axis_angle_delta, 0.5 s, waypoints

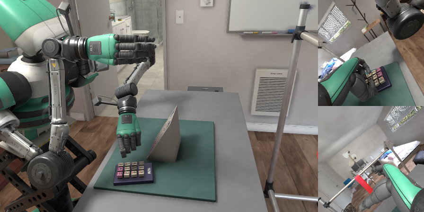R 498 8 440, 55 83 -13, 84 -53 15, 96, tips 15 -12 123, 21 106 124, 4 106 125, -13 107 122, -28 104 102. L 437 -34 77, 9 -19 -98, -51 83 -21, 12, tips 18 -28 106, 18 -66 108, 7 -43 72, -10 -41 63, -21 -39 57. Camera 837 -592 575, -39 81 -43, 91 42 -4

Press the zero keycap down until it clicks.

right position: 0.0 0.0 0.0
left position: -1.5 -0.3 0.6; rotation: -0.61 -0.57 0.55 5.8; gripper: 1.2; thumb: -0.1 0.0 0.0; index: 0.0 -0.1 0.0; middle: 0.0 0.0 0.2; ring: 0.0 0.1 0.3; little: 0.0 0.0 0.2
